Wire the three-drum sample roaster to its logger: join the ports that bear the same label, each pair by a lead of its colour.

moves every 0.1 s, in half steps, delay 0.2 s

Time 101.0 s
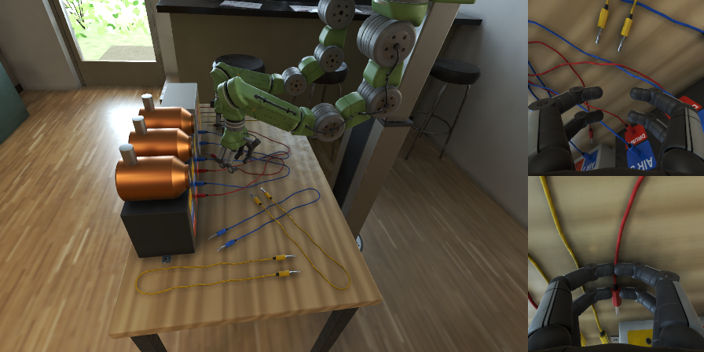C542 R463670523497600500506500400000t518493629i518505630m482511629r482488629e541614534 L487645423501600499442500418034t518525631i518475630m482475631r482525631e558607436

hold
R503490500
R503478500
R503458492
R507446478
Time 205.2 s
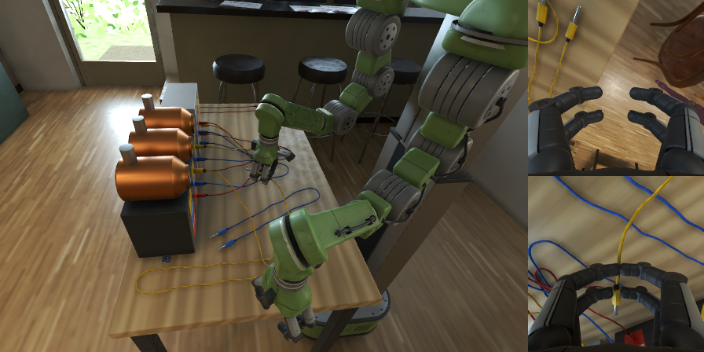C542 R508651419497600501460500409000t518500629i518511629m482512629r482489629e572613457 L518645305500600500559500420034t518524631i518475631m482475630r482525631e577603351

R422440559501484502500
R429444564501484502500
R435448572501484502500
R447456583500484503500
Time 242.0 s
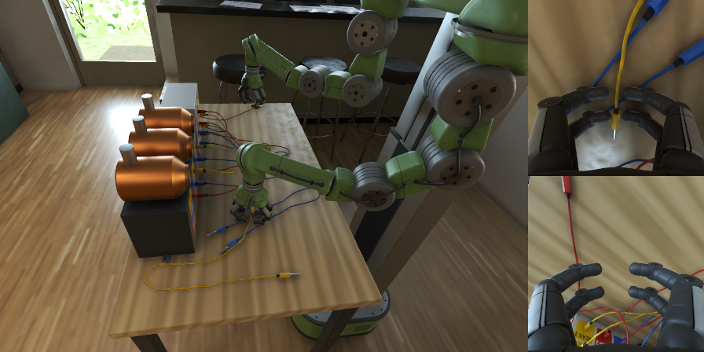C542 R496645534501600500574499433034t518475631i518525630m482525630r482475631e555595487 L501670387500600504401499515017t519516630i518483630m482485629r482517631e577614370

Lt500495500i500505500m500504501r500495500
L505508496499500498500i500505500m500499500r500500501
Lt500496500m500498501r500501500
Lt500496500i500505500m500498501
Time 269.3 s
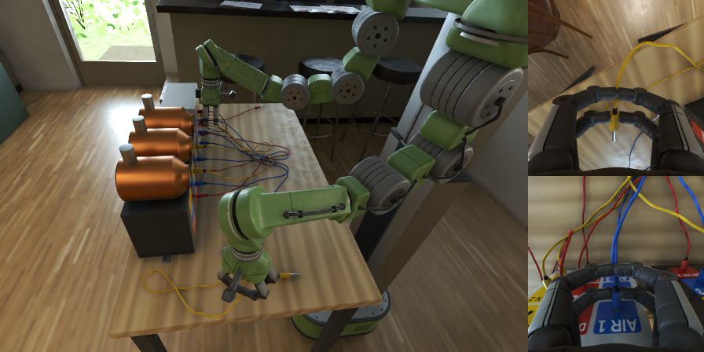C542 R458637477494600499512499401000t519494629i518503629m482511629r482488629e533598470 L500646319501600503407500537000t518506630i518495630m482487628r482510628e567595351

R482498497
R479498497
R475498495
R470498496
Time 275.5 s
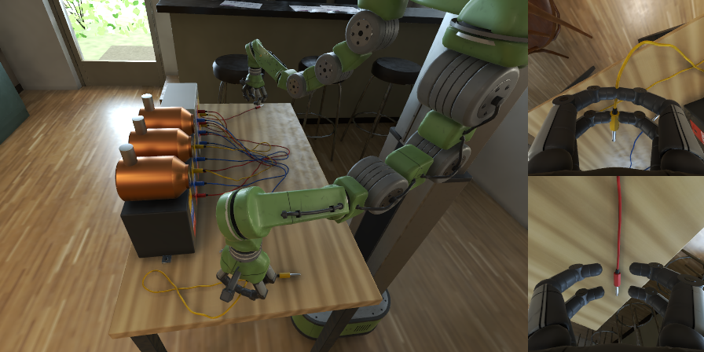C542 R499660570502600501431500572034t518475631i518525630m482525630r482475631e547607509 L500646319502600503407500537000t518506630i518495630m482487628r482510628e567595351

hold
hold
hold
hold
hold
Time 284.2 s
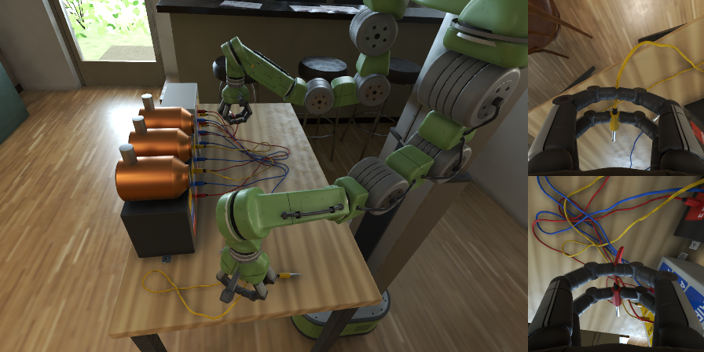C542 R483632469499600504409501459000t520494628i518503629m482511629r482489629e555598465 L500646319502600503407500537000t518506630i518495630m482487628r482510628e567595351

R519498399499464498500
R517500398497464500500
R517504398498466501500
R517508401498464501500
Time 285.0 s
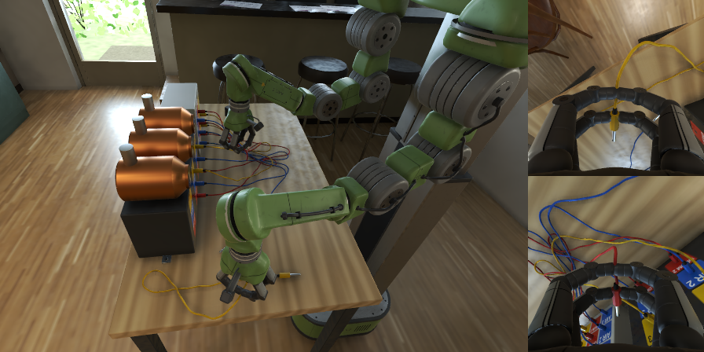C542 R488633427498600503441501419000t520494629i518503628m482511629r482489629e556598452 L500646319502600503407500537000t518506630i518495630m482487628r482510628e567595351

R504544412498464501500
R503550415497464500500
R502554416497464500500
R500554418498464501500
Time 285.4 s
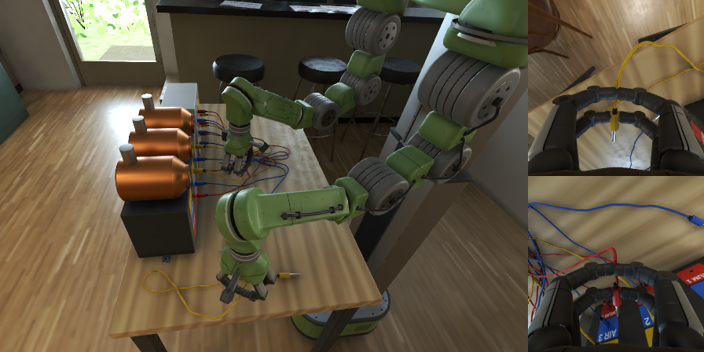C542 R489642405498600502467501406000t520494629i518503628m482511629r482489629e552605442 L500646319502600503407500537000t518506630i518495630m482487628r482510628e567595351

R498554418498464501500
R496554416497466500500
R490552421496468501500
R481550429497470503500
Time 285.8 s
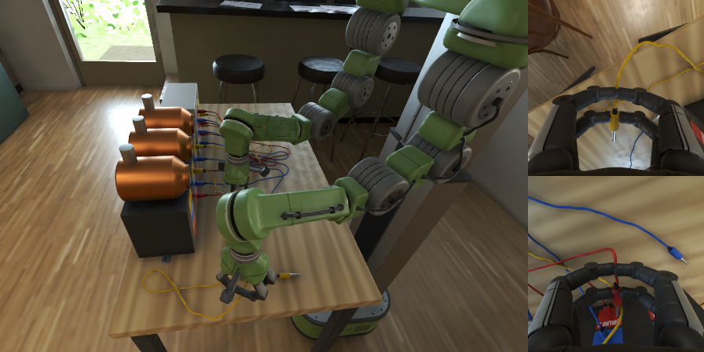C542 R489652389498600502489502401000t520494629i518503628m482511629r482489629e549607435 L500646319502600503407500537000t518506630i518495630m482487628r482510628e567595351

R473536450497478503500
R470522471498488501500
R477512488
R486506496
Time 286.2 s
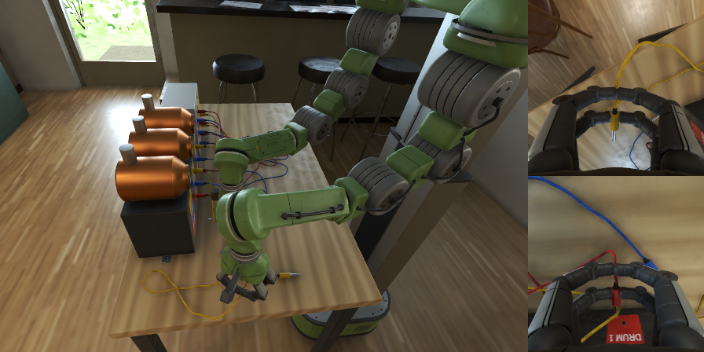C542 R486662374497600501509501400000t520494629i518503628m482511628r482488629e544605426 L500646319502600503407500537000t518506630i518495630m482487628r482510628e567595351

R494502502
hold
hold
hold
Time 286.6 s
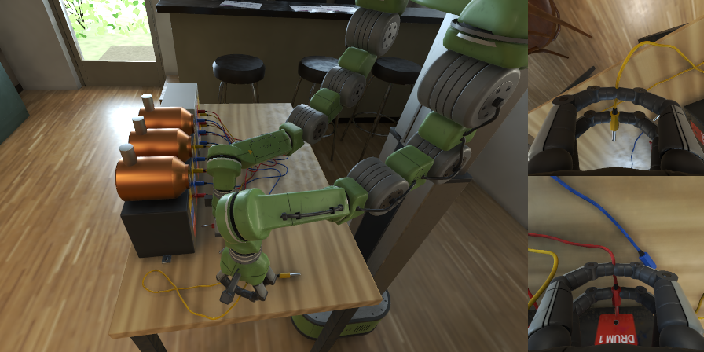C542 R482664372497600501511501401000t520494629i518503628m482511629r482489629e541603424 L500646318502600503407500537000t518506630i518495630m482487628r482510628e567595351

hold
hold
R500498503
R500498506
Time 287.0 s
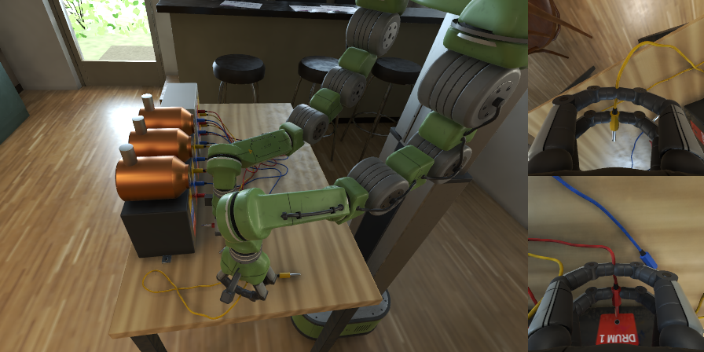C542 R482664373497600500511501401000t520494629i518503628m482511629r482489629e541603425 L500646319502600503407500537000t518506630i518495630m482487628r482510628e567595351

hold
hold
R500498503
hold
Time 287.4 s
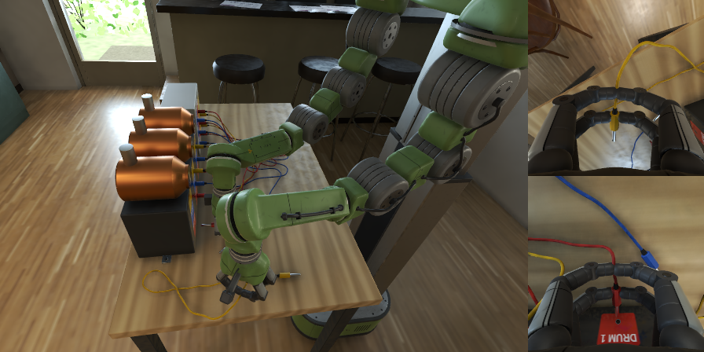C542 R482664373497600500511501401000t520494629i518503628m482511629r482489629e541603425 L500646319502600503407500537000t518506630i518495630m482487628r482510628e567595351

hold
R496498501
R491498502497498500500
R489498502
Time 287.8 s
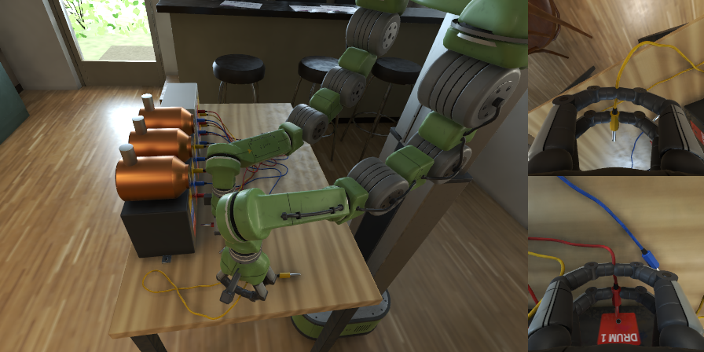C542 R481664373497600500511501401000t520494629i518503628m482511629r482489629e541603425 L500646319502600503407500537000t518506630i518495630m482487628r482510628e567595351

R490498501
R490496501
R490498501
R490498501
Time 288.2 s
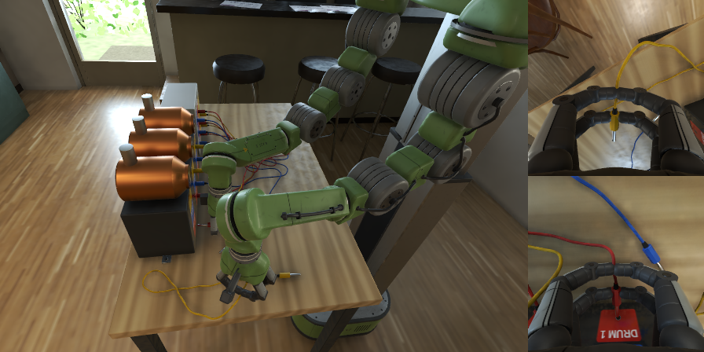C542 R479664373497600499512500401000t520494629i518503628m482511629r482489629e539602425 L500646319502600503407500537000t518506630i518495630m482487628r482510628e567595351

R492496499
R493498501
R490496501
R489496502
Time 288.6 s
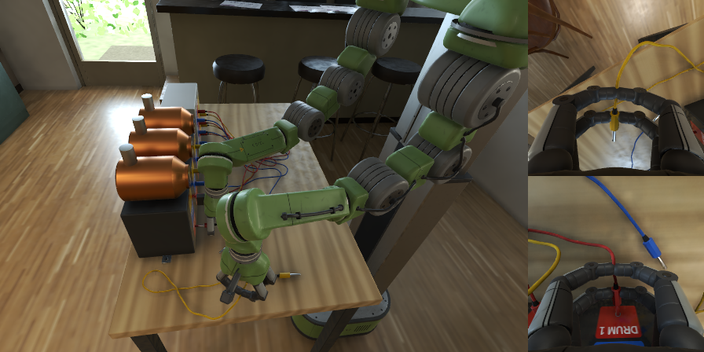C542 R477664372498600499512500401000t520494629i518503628m482511629r482489629e537600423 L500646318502600503407500537000t518506630i518495630m482487628r482510628e567595351

R490496501500500503500
R490498501498500504500
R487498500498500507500
R487498500498500507500
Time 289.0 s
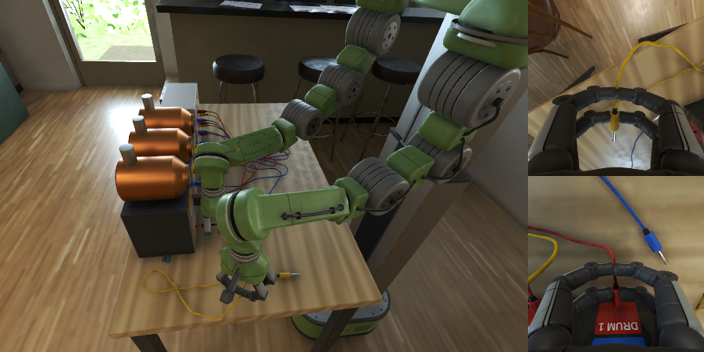C542 R475664372497600499512500401000t520494629i518503628m482511629r482489629e536598423 L500646319502600503407500537000t518506630i518495630m482487628r482510628e567595351

R487496500498500507500
R487496500499500508500
R484496500499500508500
R482494500498500507500
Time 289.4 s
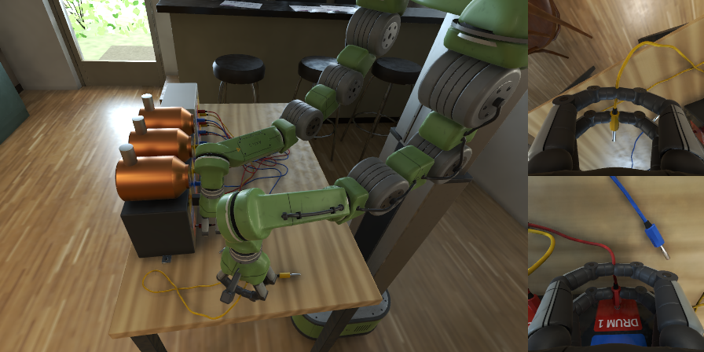C542 R473664372493600499512500401000t520494629i518503628m482511629r482489629e536599423 L500646319502600503407500537000t518506630i518495630m482487628r482510628e567595351

R482496500m500471477
R482496500
R482494500
R482494500
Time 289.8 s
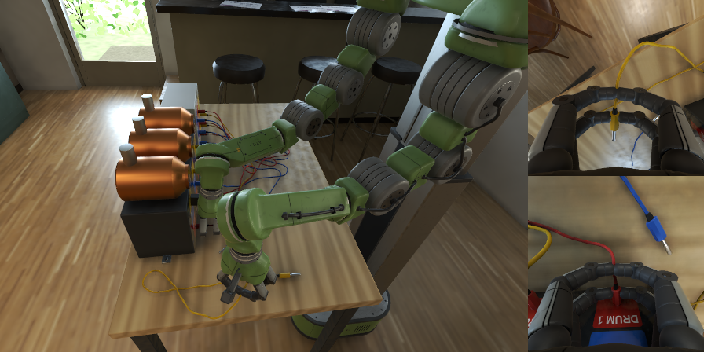C542 R470664371490600498512499401000t520494629i518503628m482511629r482489629e535599423 L500646319502600503407500537000t518506630i518495630m482487628r482510628e567595351

R479494500
R473494499
R470494499
R470494499
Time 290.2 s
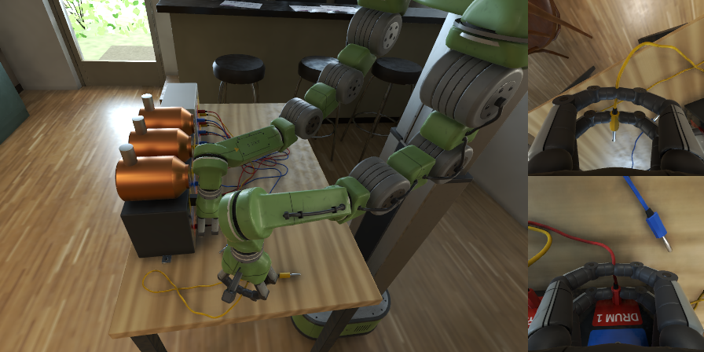C542 R470664371491600498512499401000t520494629i518503628m482511629r482489629e534597422 L500646319501600503407500537000t518506630i518495630m482487628r482510628e567595351

hold
hold
hold
R489494502
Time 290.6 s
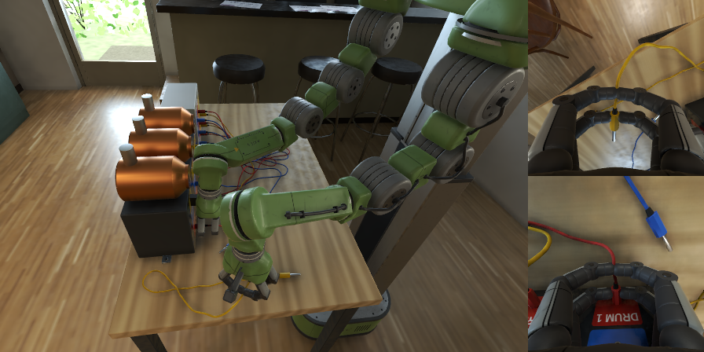C542 R470664371490600498512499401000t520494629i518503628m482511629r482489629e534597422 L501646319501600503407500537000t518506630i518495630m482487628r482510628e567595351

R501494504
R504496505
hold
hold
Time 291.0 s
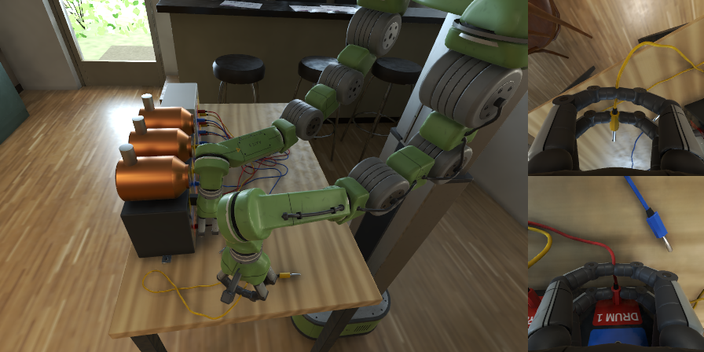C542 R470664371489599498512499401000t520494629i518503628m482511629r482489629e535599423 L500646318502600503407500537000t518506630i518495630m482487628r482510628e567595351

hold
hold
hold
R500496503t499518486i500473476r500529477
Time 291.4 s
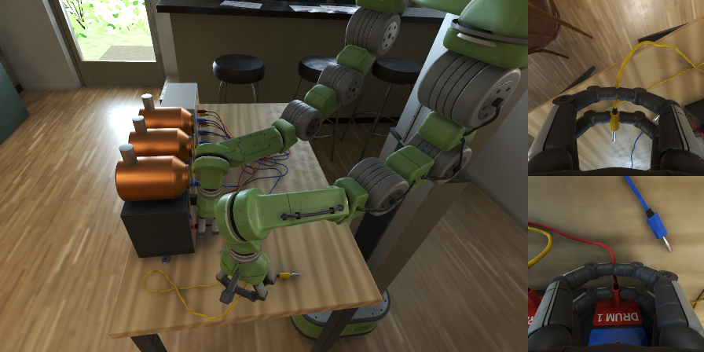C542 R470664371490599498513499401000t520494629i518503628m482511629r482489629e535599423 L500646318502600503407500537000t518506630i518495630m482487628r482510628e567595351

Rt499512491i500482485m500479485r500521485
R500496503t499496499i500503497m500497496r500503496
Rt500484502i500519502m500511501r500489501
R505490503t500481503i500523502m500514501r500486501
R517478504t500482504i500523503m500514502r500485503
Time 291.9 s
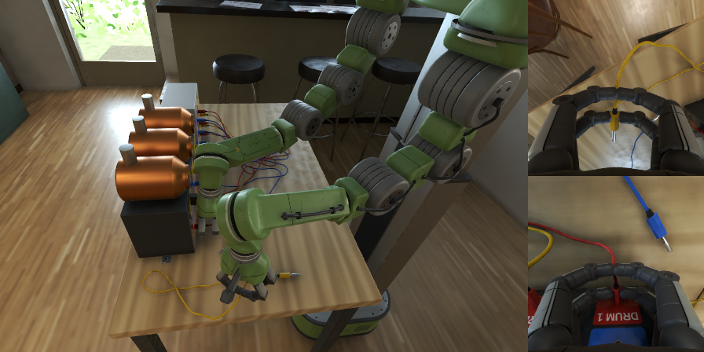C542 R470664371490599498512499401000t519492628i518505628m482513629r482488629e535599423 L500646319502600503407500537000t518506630i518495630m482487628r482510628e567595351

R535468507t499493501i500510501m500507501r500493501
R549460508500498500500t500500499i500502500m500502500
R555464505502490499500i500498500m500499500r500501500
R552476500502480496500i500498500
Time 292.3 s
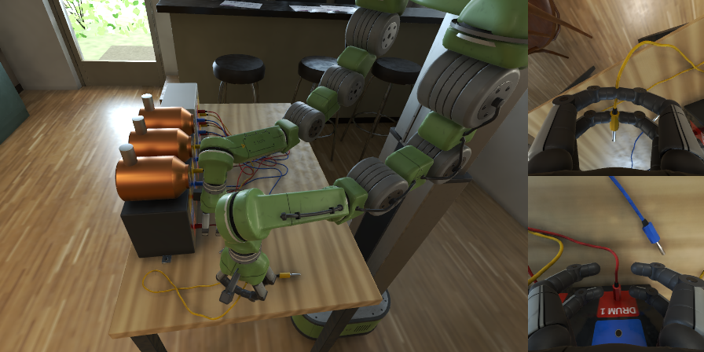C542 R474659372489599498512499401038t518473632i518527631m482526631r482474631e538601424 L500646319502600503407500537000t518506630i518495630m482487628r482510628e567595351

R546488489503464495500t500501500
R542498482503452495500
R543502479503444495500
R543502479503444495500
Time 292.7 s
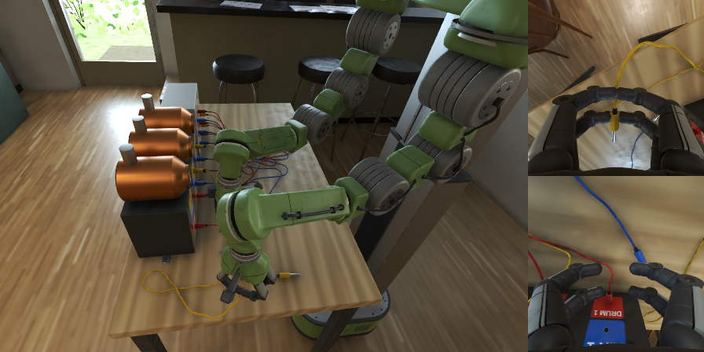C542 R484655371492600497531500405033t519475630i518525630m482525631r482475631e544603426 L500646319502600503407500537000t518506630i518495630m482487628r482510628e567595351

R538504483503450495500
R528510489503462497500
R516520494503478497500
R509526498502490499500
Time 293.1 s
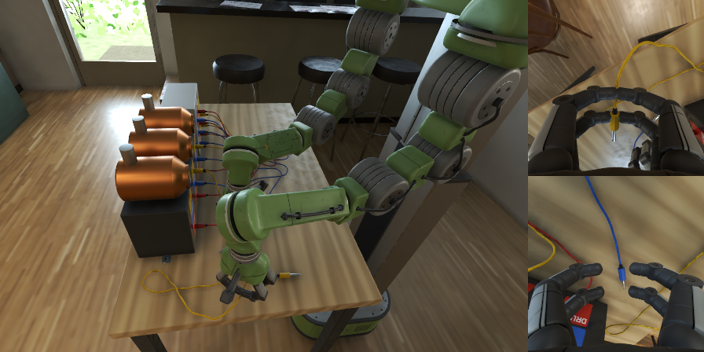C542 R492656366497600498566500424033t519476631i518525630m482525631r482475631e547603424 L500646319502600503407500537000t518506630i518495630m482487628r482510628e567595351

R503520500
R501512502
hold
hold
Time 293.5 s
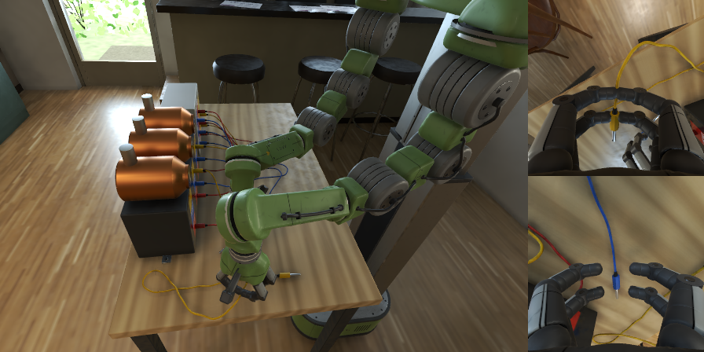C542 R493660366497600498569501428033t519476631i518525630m482525631r482475631e547604424 L500646318502600503407500537000t518506630i518495630m482487628r482510628e567595351

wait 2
R501506502t500502500i500497500m500497500r500503500
R500514503497498500500t500504500i500495500m500495500r500505500
R498524501497496500500m500495500r500505500
R498532501500494500500t500503500i500495500m500495500r500505500
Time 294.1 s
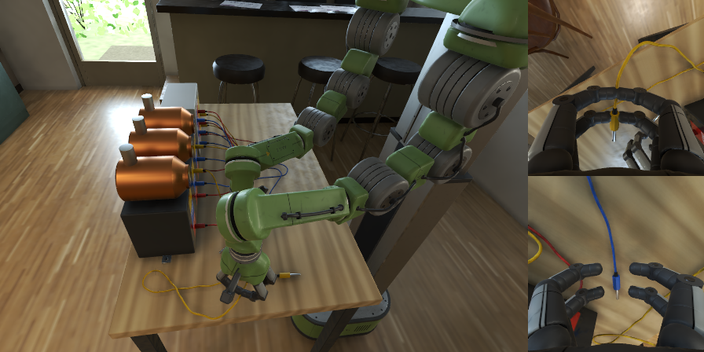C542 R493661366497600498569501427032t519476631i518524630m482524631r482476631e547604424 L500646319502600503407500537000t518506630i518495630m482487628r482510628e567595351

R500532500500496500500t500503500i500495500m500495500r500505500
R501530502i500495500m500495500r500505500
R501520502t500503500i500495500m500495500r500505500
R501510504t500503500i500495500m500495500r500505500
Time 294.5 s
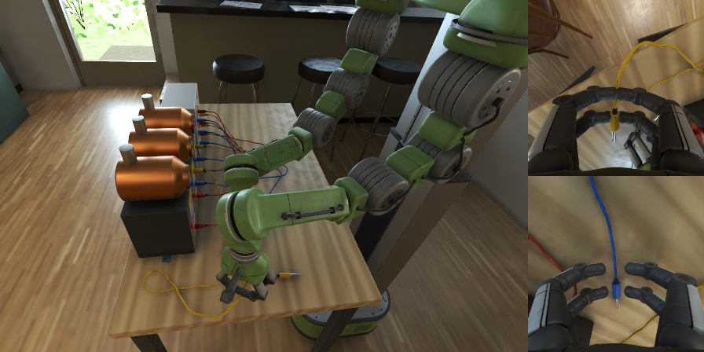C542 R493668365498600498571500430021t519481631i518518630m482517631r482483631e547606424 L500646319502600503407500537000t518506630i518495630m482487628r482510628e567595351

R503502503t500504500i500495500m500495500r500505500
R503502503t500504500i500495500m500499500r500502500
Rt500504500i500495500r500500499
Rt500504500i500495500m500501499r500500499
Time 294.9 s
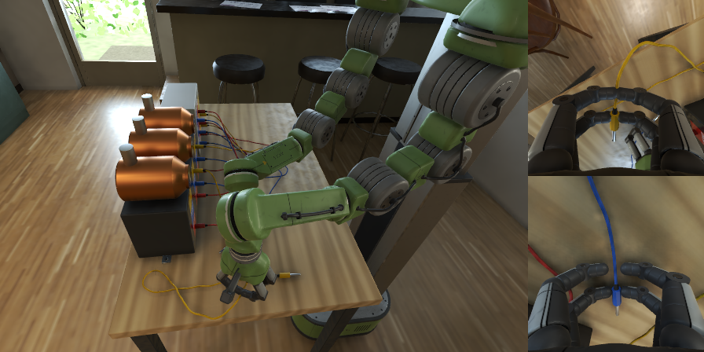C542 R493670365498600497571500430011t519485630i518512630m482513631r482487631e547606424 L500646319502600503407500537000t518506630i518495630m482487628r482510628e567595351

Rt500504500i500495500
Rt500504501i500496501
Ri500496500
Rt500504500i500495500
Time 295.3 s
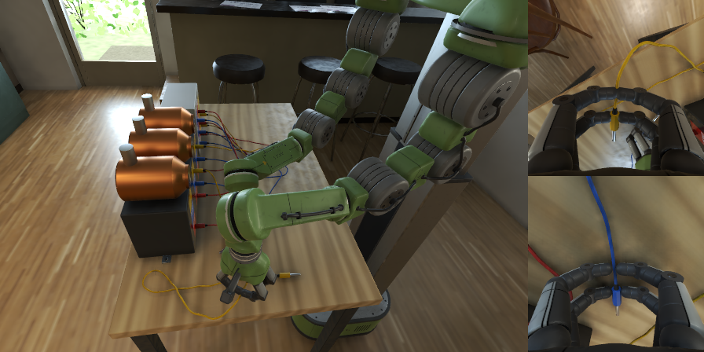C542 R493670365498600497571500430001t519489630i518507630m482514630r482486631e547606424 L500646319502600503407500537000t518506630i518495630m482487628r482510628e567595351

Rt500504500i500494500
Rt500500499i500499499
Rt500508494i500486491m500487493r500513493
Rt500516487i500476480m500476484r500525483
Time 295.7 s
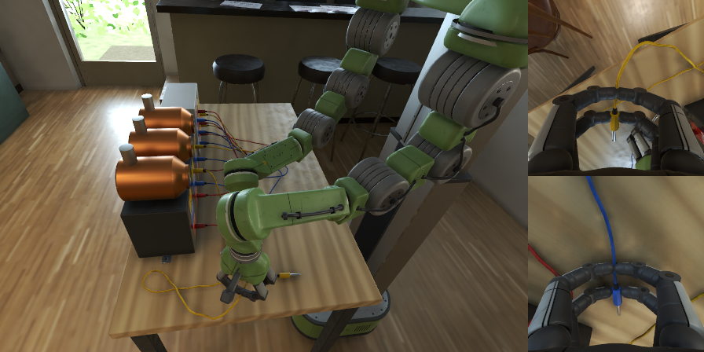C542 R493670365498600497571500430000t519491632i518506632m482515630r482486631e547606424 L500646319502600503407500537000t518506630i518495630m482487628r482510628e567595351

Rt500522482i500469471m500470476r500531475
Ri500470472
Rt499520484i500471473r500529477
Rt499520485i500471474m500471478
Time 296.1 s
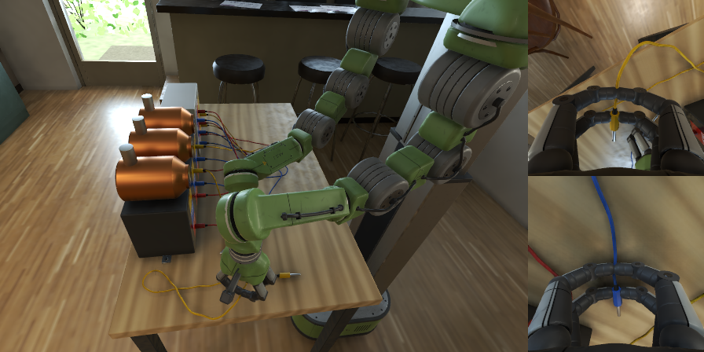C542 R493670365498600497571500430000t519492629i518504629m482512629r482490629e547606424 L500646318502600503407500537000t518506630i518495630m482487628r482510628e567595351

hold
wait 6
R501486502
R501472502
R500450506498506501500i500471473
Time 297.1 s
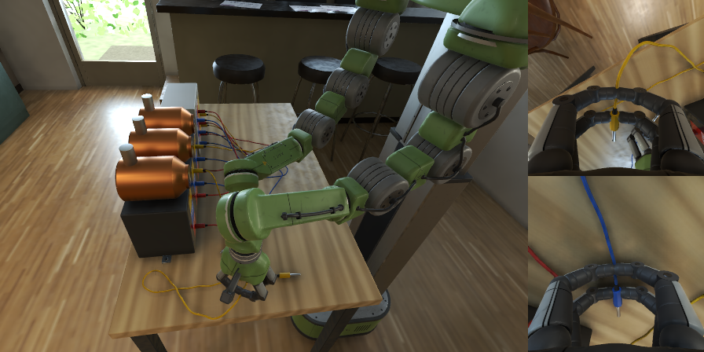C542 R493670365498600497571500430000t518493629i518504629m482512629r482490629e547606424 L500646319502600503407500537000t518506630i518495630m482487628r482510628e567595351

R498440510500516500500
R496444517500532500500
R494454524502548499500
R491458529502560499500
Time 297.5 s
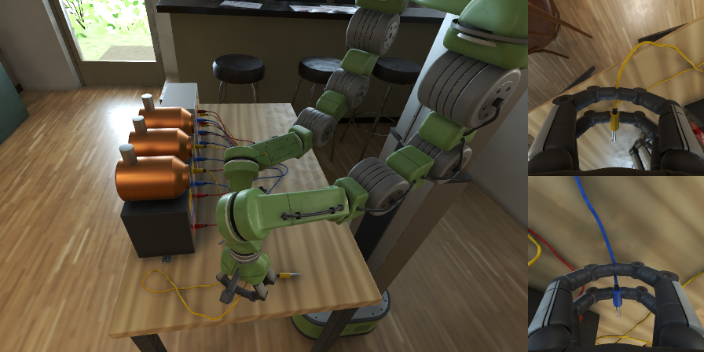C542 R492659367497600497562500422000t518493629i518504629m482512629r482490629e547604425 L500646319502600503407500537000t518506630i518495630m482487628r482510628e567595351

R486458530502564499500
R481464527502556499500
R479476521502544499500
R469488511500526500500
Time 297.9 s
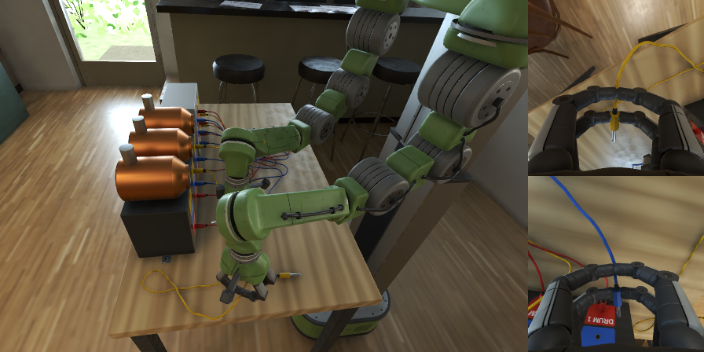C542 R490652372497600499529500404000t518493629i518504629m482512629r482490629e546604426 L500646319502600503407500537000t518506630i518495630m482487628r482510628e567595351

R464498502500512500500
R472502498
R486500499
R496500501
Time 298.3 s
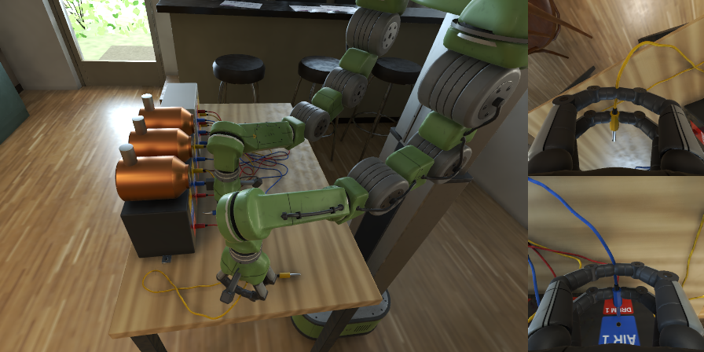C542 R483650373498600500512500401000t518493629i518504629m482512629r482490629e542601425 L500646319502600503407500537000t518506630i518495630m482487628r482510628e567595351

hold
hold
hold
hold
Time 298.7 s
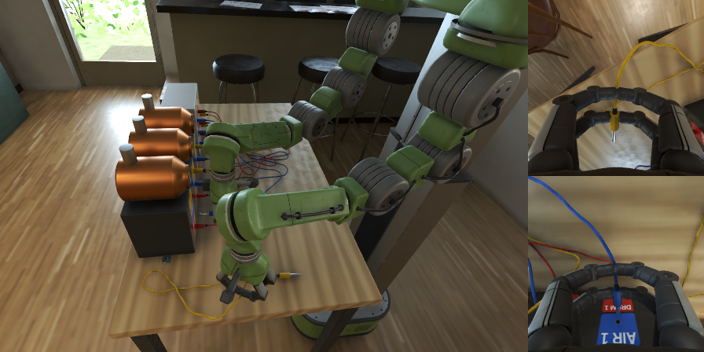C542 R482651373498600500513500401000t518493629i518504629m482512629r482490629e540600425 L500646319502600503407500537000t518506630i518495630m482487628r482510628e567595351

hold
R497498503
R493498501
R490498501
R490498501
R490498501
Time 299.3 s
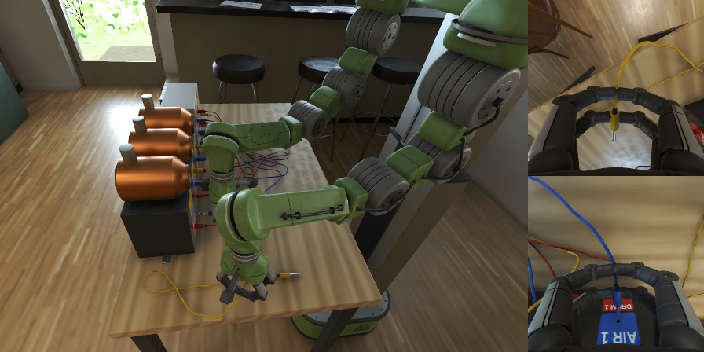C542 R481651373498600500513500401000t518493629i518504629m482512629r482490629e539599424 L500646319502600503407500537000t518506630i518495630m482487628r482510628e567595351

R490498501
R490496501
R490498501
R490498501
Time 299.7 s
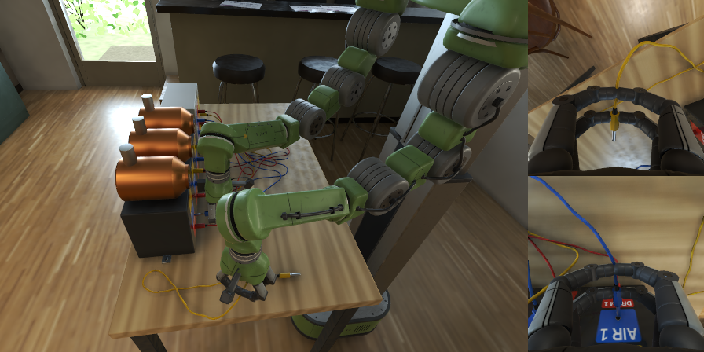C542 R478651373498600500513500401000t518493629i518504629m482512629r482490629e537598423 L500646319502600503407500537000t518506630i518495630m482487628r482510628e567595351

R490496501
R492496499
R492496499
R490498501500500503500
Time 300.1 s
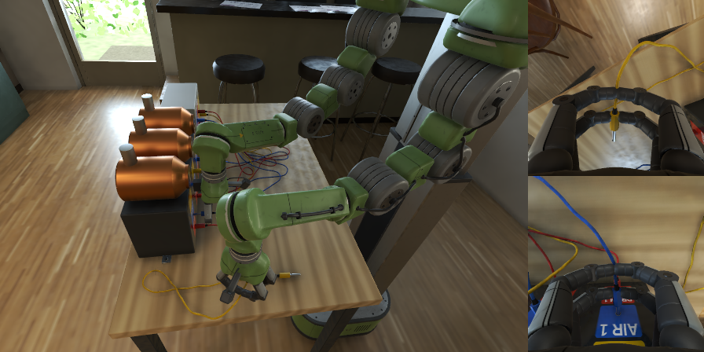C542 R476651372498600500513500401000t518493629i518504629m482512629r482490629e536596423 L500646319502600503407500537000t518506630i518495630m482487628r482510628e567595351

R487498500500500506500
R487498500498500507500
R487496500498500507500
R486496502499500508500
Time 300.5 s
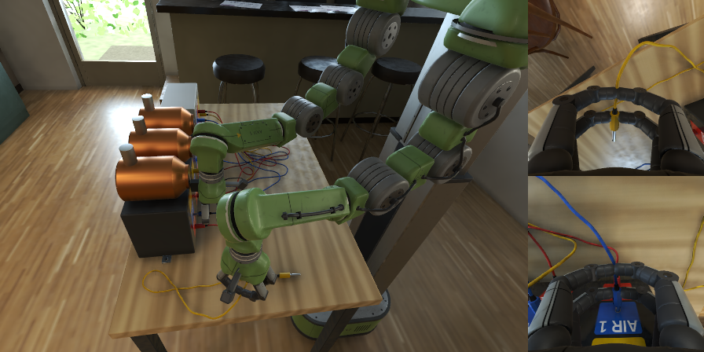C542 R474651372496600500512500401000t518493629i518504629m482512629r482489629e535596422 L500646319502600503407500537000t518506630i518495630m482487628r482510628e567595351

R483496499499500508500
R480496499499500508500
R482496500
R482496500498498504500
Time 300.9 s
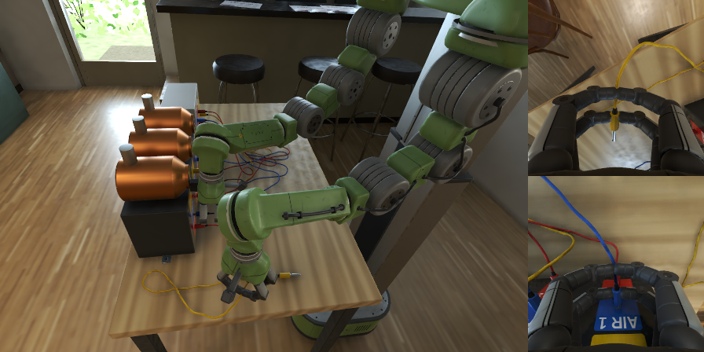C542 R472651372492600499512500401000t518493629i518504629m482512629r482489629e535597422 L500646319501600503407500537000t518506630i518495630m482487628r482510628e567595351

R482496500
R482496500
R476496500
R473496499
